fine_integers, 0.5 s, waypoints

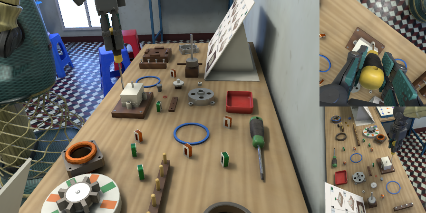R 534 -576 209, 1 -2 -100, 4 100 -2, 31. Camera 562 -1341 423, 10 86 -51, 98 -16 -8
53372,-57638,20861,698,31286,-281,3065

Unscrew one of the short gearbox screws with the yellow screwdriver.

53400,-58048,20638,-16385,26676,73,2126
